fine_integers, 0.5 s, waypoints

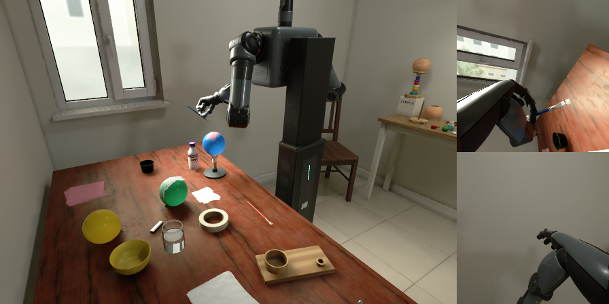R 533 -318 402, 67 48 -56, 72 -61 34, 96, tips 17 -36 107, 32 130 106, 6 131 107, -20 131 104. L 385 263 266, 8 65 -76, -99 -6 -16, 0, tips 17 -37 107, 24 -52 109, 6 -45 63, -14 -43 56. Base. Camera -827 957 648, 74 -54 -40, -59 -81 -1
53284,-31818,40197,-23450,-13422,-14214,9600,1657,-3617,10665,3181,12983,10645,560,13097,10700,-2049,13058,10368,38456,26297,26583,-18752,16593,5282,0,1728,-3659,10730,2437,-5204,10908,560,-4454,6349,-1359,-4316,5612,0,0,0

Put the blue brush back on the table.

53351,-31794,40167,-23452,-13423,-14208,9600,1624,-3714,10506,3167,12942,10664,560,13097,10694,-2013,13144,10357,50889,36026,15163,-22656,17923,2407,27,1879,-4035,10540,2439,-4807,10652,560,-4456,6342,-1352,-4321,5652,0,0,3
